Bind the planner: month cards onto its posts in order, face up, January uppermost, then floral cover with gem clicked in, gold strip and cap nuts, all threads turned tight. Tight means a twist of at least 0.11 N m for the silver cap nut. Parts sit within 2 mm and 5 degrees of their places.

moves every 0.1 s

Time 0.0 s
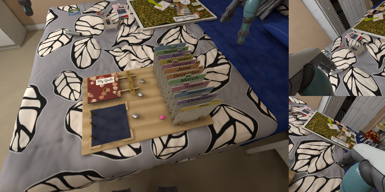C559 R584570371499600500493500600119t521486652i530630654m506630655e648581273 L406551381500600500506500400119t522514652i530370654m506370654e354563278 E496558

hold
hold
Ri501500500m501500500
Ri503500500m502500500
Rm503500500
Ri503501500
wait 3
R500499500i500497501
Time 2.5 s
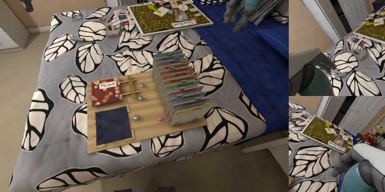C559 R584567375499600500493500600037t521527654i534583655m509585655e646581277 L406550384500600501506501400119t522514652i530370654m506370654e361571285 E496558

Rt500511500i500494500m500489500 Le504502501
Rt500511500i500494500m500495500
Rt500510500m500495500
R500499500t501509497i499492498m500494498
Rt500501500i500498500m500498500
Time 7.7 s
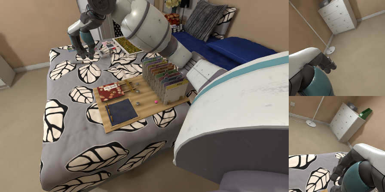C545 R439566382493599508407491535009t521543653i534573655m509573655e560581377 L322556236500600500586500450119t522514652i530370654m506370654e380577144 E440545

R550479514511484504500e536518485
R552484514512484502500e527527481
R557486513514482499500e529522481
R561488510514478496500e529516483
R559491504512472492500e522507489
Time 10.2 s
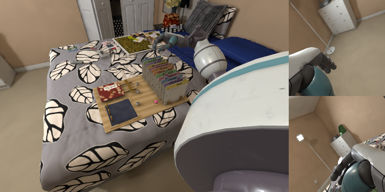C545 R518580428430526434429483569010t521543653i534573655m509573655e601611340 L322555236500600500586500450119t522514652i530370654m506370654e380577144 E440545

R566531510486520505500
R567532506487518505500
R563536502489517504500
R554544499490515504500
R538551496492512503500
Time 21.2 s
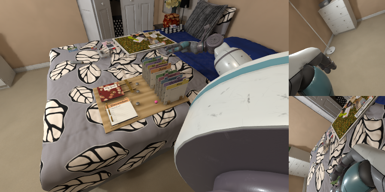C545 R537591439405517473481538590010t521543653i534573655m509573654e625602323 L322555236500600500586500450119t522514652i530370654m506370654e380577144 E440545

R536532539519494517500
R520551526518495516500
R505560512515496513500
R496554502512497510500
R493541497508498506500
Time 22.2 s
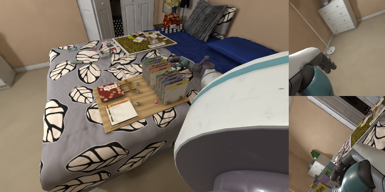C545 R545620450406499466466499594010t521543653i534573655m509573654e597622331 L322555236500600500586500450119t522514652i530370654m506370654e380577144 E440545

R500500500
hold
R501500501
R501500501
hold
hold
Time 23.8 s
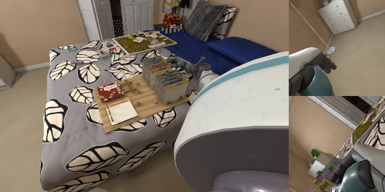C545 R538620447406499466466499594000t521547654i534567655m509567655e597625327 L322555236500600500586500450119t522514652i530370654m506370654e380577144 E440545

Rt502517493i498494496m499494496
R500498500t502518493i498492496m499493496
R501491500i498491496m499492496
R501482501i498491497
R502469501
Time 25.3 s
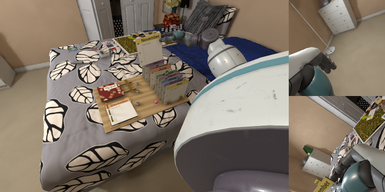C545 R523571434406504467469521593000t521549652i533567654m509568654e619607326 L322556236500600500586500450119t522514652i530370654m506370654e380577144 E440545

R474515463475502487500
R473514464475502486500
R473515464475502485500e526457504
R473515464475502485500e520457509
R473514464476501485500e513460514
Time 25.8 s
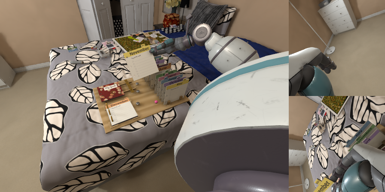C545 R508580413407514467485569571000t521549652i533567654m509568654e634588325 L322555236500600500586500450119t522514652i530370654m506370654e380577144 E440545

R473514465475501486500e506463519
R473516465475501486500
R472518465475501485500
R471522466476501485500
R468534469477501486500
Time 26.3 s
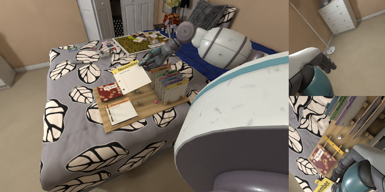C545 R494590395410521462507593535000t521549652i533567654m509568654e633571336 L322555236500600500586500450119t522514652i530370654m506370654e380577144 E440545

R467546473479501488500e482475532
R468555479483501490500e479477532
R472556484488501492500e478479530
R478550489492501494500
R484540493494501496500
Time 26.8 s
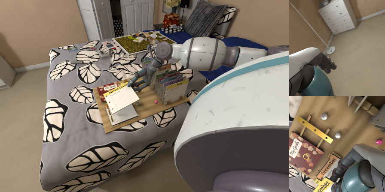C545 R479616385413524457522597511000t521549652i533567654m509568654e623561351 L322556236500600500586500450119t522514652i530370654m506370654e380577144 E440545

R491530496
R496521498
R499511500
Rt501516495
hold
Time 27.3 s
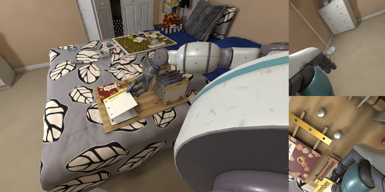C545 R477624385413524457522597509000t521549653i533567654m509568654e620559355 L322556236500600500586500450119t522514652i530370654m506370654e380577144 E440545

hold
R500500500
hold
R499502499499502501500
R499503499499504501500
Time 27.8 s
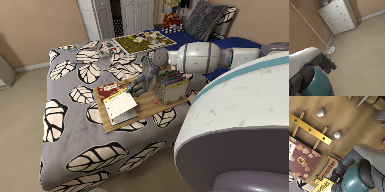C545 R477624384412523459522597508000t521549653i533567654m509568654e620559355 L322556236500600500586500450119t522514652i530370654m506370654e380577144 E440545

R500505499
R500505500
R500506500
R500507500
R500507500
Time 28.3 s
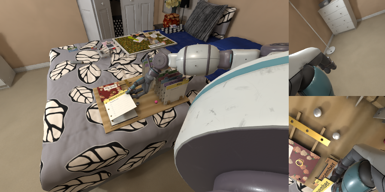C545 R477627384411523460522597507000t521549653i533567654m509568654e620560355 L322556236500600500586500450119t522514652i530370654m506370654e380577144 E440545

R500507500
R500506500
R500506500
R500504500
hold
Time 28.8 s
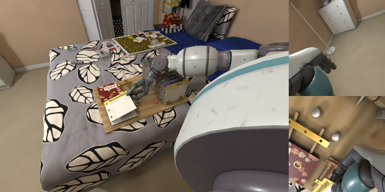C545 R477630384411523460522597507000t521549653i533567654m509568654e619560355 L322556236500600500586500450119t522514652i530370654m506370654e380577144 E440545

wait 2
Rt500508497i499496498m500496498
Rt500501500i500499500m500499500
Rt500499500i500501500m500501500
hold
Rt500500499i500501500m500501500
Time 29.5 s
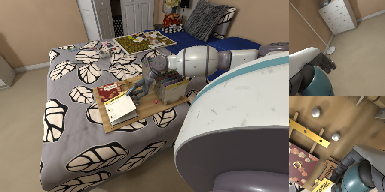C545 R477630384411523460522597507001t521547653i533568655m509569654e619560355 L322556236500600500586500450119t522514652i530370654m506370654e380577144 E440545

Rt500499500i500501500m500501500
Rt500497500i500504500m500504500
Rt500496500
Rt500498500
Ri500501500
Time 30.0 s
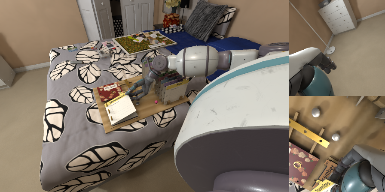C545 R477630384411523460522597507009t520544653i533572655m509574655e619560355 L322556236500600500586500450119t522514652i530370654m506370654e380577144 E440545

R500501500501500498500m500499499
R500503501503500495500
R501505501505499492500
R501506502506498489500
R502507502506498488500
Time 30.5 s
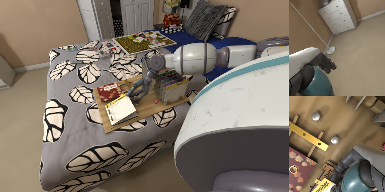C545 R478633385416537461534593515008t521544653i533572654m509573654e617556358 L322556236500600500586500450119t522514652i530370654m506370654e380577144 E440545

R502506503507498488500
R504506503506499488500
R507505503506499488500m500499500
R509494503506499492500
R509475504507499499500t500499500e514503489
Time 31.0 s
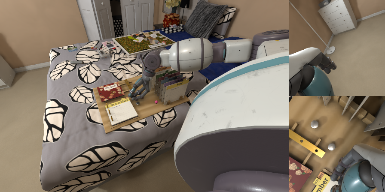C545 R481634387424555464549584525008t521544653i533573654m509572654e613552362 L322556236500600500586500450119t522514652i530370654m506370654e380577144 E440545

R511456504509498505500m500501501e526512477
R516443504511497509500t501499500
R524438506514495512500
R535441508516494514500i500501500
R544448509518493516500e544537435
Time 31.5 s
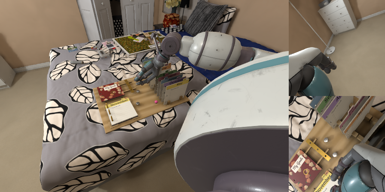C545 R493605390417548471531582548009t521543653i533573654m509573655e630563343 L322555236500600500586500450119t522514652i530370654m506370654e380577144 E440545

R551456509520493518500e539539428
R557465510520493518500e534541423
R563475513520493518500
R567485515520493518500
R570495516520494518500
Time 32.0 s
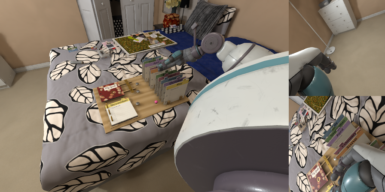C545 R524590397409532475501564577010t521543653i534573654m509573655e645584307 L322556236500600500586500450119t522514652i530370654m506370654e380577144 E440545

R571501516519494518500
R571503516518494517500
R570505516519494517500
R569509516519493517500
R560521514519493517500
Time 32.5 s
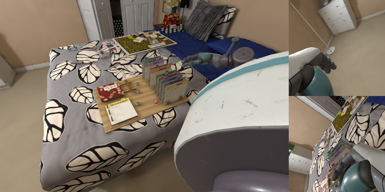C545 R559592405405513472478532592010t521543653i534574655m509573655e636610287 L322556236500600500586500450119t522514652i530370654m506370654e380577144 E440545

R543540511519493517500
R522556506518494515500
R504559501514495512500
R495551499510497509500
R494536498506498506500
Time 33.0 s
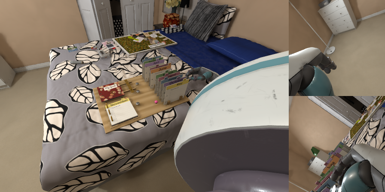C545 R567617406406500467467502594010t521543653i534574655m509573655e615630287 L322556236500600500586500450119t522514652i530370654m506370654e380577144 E440545

R497522499504499503500
R499509499
hold
hold
hold
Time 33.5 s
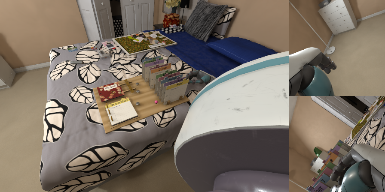C545 R566621406406499466466499594010t521543653i534574655m509573655e611633288 L322556236500600500586500450119t522514652i530370654m506370654e380577144 E440545

hold
R493499497
R487499493
R485499492
R487500493t500501500i500499500m500498500
R491500496t500505500i500495500m500495500
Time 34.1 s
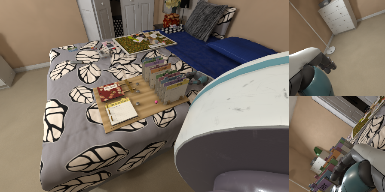C545 R561620403406500466466499594009t521543653i534573655m509573655e609635285 L322556236500600500586500450119t522514652i530370654m506370654e380577144 E440545

Rm500495500
R498500500t500504500i500495500m500495500
Rt500504500i500495500m500495500
Rt500502499i500499499m500498499
Rt501510496i499496498m500496497
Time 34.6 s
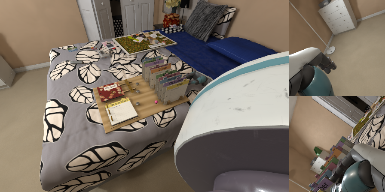C545 R560620403406500466466499594000t522547654i534567655m509567655e609635284 L322556236500600500586500450119t522514652i530370654m506370654e380577144 E440545

Rt502517494i498494497m499493496
R501498500t502518493i498493497m499492496
R501491500t502517494i498492497
R501482500
R502469500
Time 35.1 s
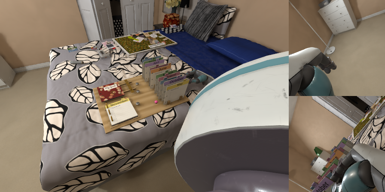C545 R560617403406500466466499594000t521549652i533568654m509567654e610635284 L322556236500600500586500450119t522514652i530370654m506370654e380577144 E440545

R502458500
R500445500
R497436499
R490432495
R481434491
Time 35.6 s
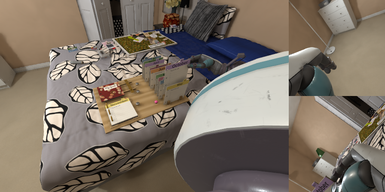C545 R560592402406500466466499594000t521549652i533568654m509567654e618628288 L322556236500600500586500450119t522514652i530370654m506370654e380577144 E440545

R471442488496501499500
R465452488491501496500
R461477491484502492500
R459500494479502489500
R458514495476503488500
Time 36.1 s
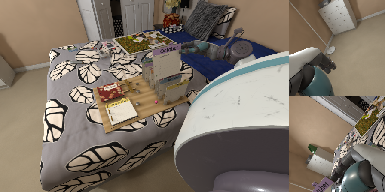C545 R541571397406504467469521593000t521549652i533568654m509567654e631614291 L322556236500600500586500450119t522514652i530370654m506370654e380577144 E440545

R458516496475503487500
R458516496475503486500
R458516496475503486500
R458515496475503486500
R458515496474503486500
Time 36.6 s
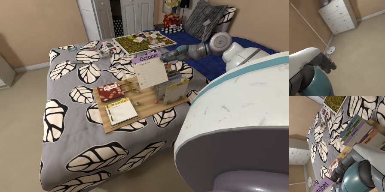C545 R519579395406511468483565574000t521549652i533568654m509567654e643589304 L322556236500600500586500450119t522514652i530370654m506370654e380577144 E440545

R458515496474503486500e501447552
R458516496475503486500e492452555
R457517496475503486500e484457557
R457521495476502486500
R457534492477502487500
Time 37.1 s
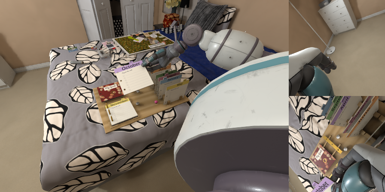C545 R497588392408519465504593538000t521549652i533568654m509567654e638567332 L322555236499600500586500450119t522514652i530370654m506370654e380577144 E440545

R459546489479502488500
R464555487483502490500
R470556487487501492500e473480535
R478549489491501494500
R484540492494501496500
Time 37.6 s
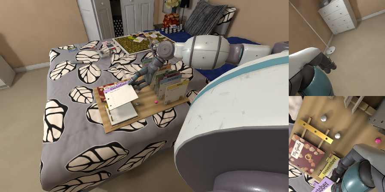C545 R480614386411523461520597510000t521549652i533567654m509567654e624556352 L322556236500600500586500450119t522514652i530370654m506370654e380577144 E440545

R491530495
R496522498
R499512499
hold
hold
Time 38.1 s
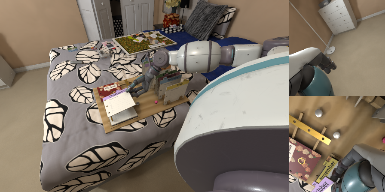C545 R477624385411523461522597507000t521549652i533567654m509567654e620555356 L322556236500600500586500450119t522514652i530370654m506370654e380577144 E440545

hold
hold
R500501500502498499500
R500502500505496498500
R499504500504496498500
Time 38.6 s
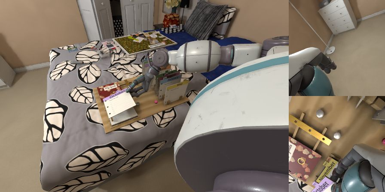C545 R477625385412525459523597511000t521549652i533567654m509567654e619554356 L322556236500600500586500450119t522514652i530370654m506370654e380577144 E440545

R499505500
R500506500
R500506500
R500507500
R500507500
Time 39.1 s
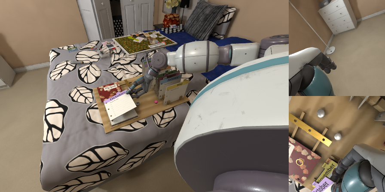C545 R477628384413527458524596513000t521549652i533567654m509567654e618554357 L322556236500600500586500450119t522514652i530370654m506370654e380577144 E440545

R500507500
R500506500
R500504500
hold
hold
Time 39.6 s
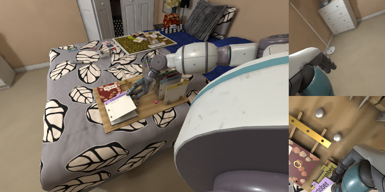C545 R477630385413527458524596513000t521549652i533567654m509567654e618554358 L322556236500600500586500450119t522514652i530370654m506370654e380577144 E440545

Rt501516494i499493497m499491495
Rt501512496i499495498m499493497
Rt500504499i500498500m500498499
Rt500499500i500501500m500501500
hold
Ri500501500m500501500
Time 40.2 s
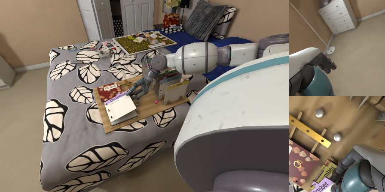C545 R477630384413527458524596513001t521547653i533568654m509568655e618554358 L322556236500600500586500450119t522514652i530370654m506370654e380577144 E440545

Rt500500499i500501500m500501500
Rt500497500i500503500m500503500
hold
hold
Rt501500500
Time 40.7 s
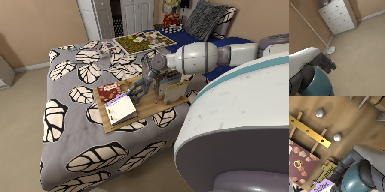C545 R477630384413527458524596513007t521545653i533572654m509572655e618554358 L322556236500600500586500450119t522514652i530370654m506370654e380577144 E440545

hold
R501503501502500497500t500501500
R501505501503500493500
R501507501504501489500
R501508502505501487500
R503508503506501487500
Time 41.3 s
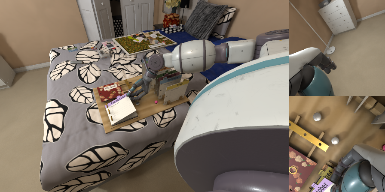C545 R478634385417540461536592517006t521545653i533572654m509572655e614551361 L322556236500600500586500450119t522514652i530370654m506370654e380577144 E440545

R505505504506500488500
R508498503506500491500
R509489503506499494500
R510470504507498500500t500499500m500501500e516504487
R511452505509497505500t500498500i500501500e527509477
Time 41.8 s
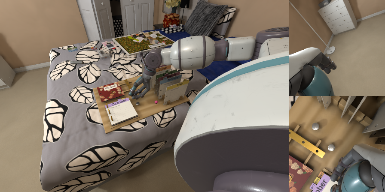C545 R482630387424554465547584528006t521545653i533572654m509572655e615550360 L322556236500600500586500450119t522514652i530370654m506370654e380577144 E440545

R517441511512496510500e534518467
R521438519515495513500e538521461
R527444530517494515500
R531451539519494517500t500499501
R536461547520494518500
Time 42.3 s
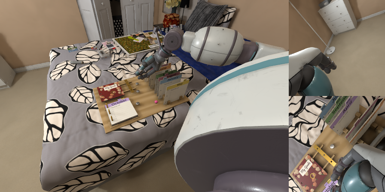C545 R493601399416546472526581553009t521543653i533573654m509573655e632560342 L322555236500600500586500450119t522514652i530370654m506370654e380577144 E440545

R539468550520494518500e519530464
R542478554519494517500e511531471
R543487556519494516500e503534478
R544497558518494516500e495539485
R545502559517495516500e487543492
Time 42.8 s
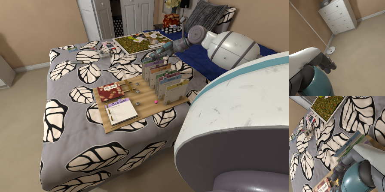C545 R514590426408529474497561579010t521543654i533573654m509573655e636577329 L322556236500600500586500450119t522514652i530370654m506370654e380577144 E440545

R545504559517496515500e479544500
R544504557517496515500e473538510
R541505554516496514500e471529516
R538507550516496513500e466525522
R530517541515496513500e462527522
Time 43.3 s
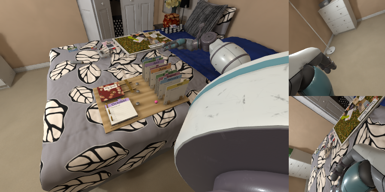C545 R536591454405513472478533592010t521543654i533573654m509573655e622594335 L322555236500600500586500450119t522514652i530370654m506370654e380577144 E440545

R519533530515496512500
R510545520514496512500
R502550511512497510500
R496552502510497509500
R494542498508498506500
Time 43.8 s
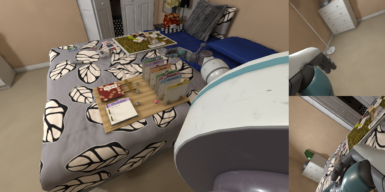C545 R541612463406501467467506594010t521543654i533573654m509573655e601608343 L322555236500600500586500450119t522514652i530370654m506370654e380577144 E440545

R495529498506499504500
R498514499
hold
hold
R500499500
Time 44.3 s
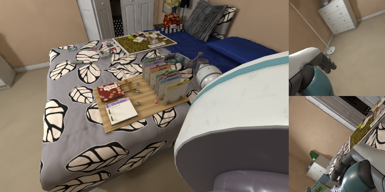C545 R539620463406500467467500594010t521543654i533573654m509573655e595612344 L322555236500600500586500450119t522514652i530370654m506370654e380577144 E440545

hold
hold
R493500497
R485500493
R483500491
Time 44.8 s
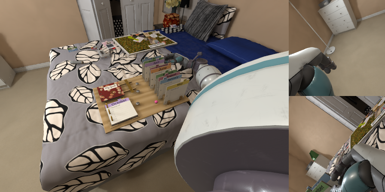C545 R537620461406500466466500594010t521543654i533573654m509573655e595613342 L322555235500600500586500450119t522514652i530370654m506370654e380577144 E440545

R485499493t500503500m500498500e501506493
R491500496t500507500i500496501m500495500e501502497
R495501498i500496500m500495500e501501499
Rt500506499i500495500m500495500
Rt500501500i500494500m500499500
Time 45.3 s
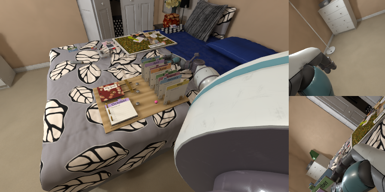C545 R532620459406500467467500594001t521548654i533570655m509569655e595615340 L322556236500600500586500450119t522514652i530370654m506370654e380577144 E440545

Rt501508497i500496499m500497498
Rt501515494i499494497m500494496
Rt502521492i498493496m499491495
R500498500
R501491500t502518494i498492497
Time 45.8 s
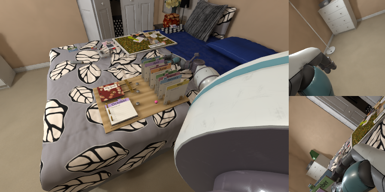C545 R532620459406500466466500594000t521550653i533568654m509568654e595615340 L322555236500600500586500450119t522514652i530370654m506370654e380577144 E440545

R502482501
R502469501
R501458501
R500446500e517485502
R498438498e519482503
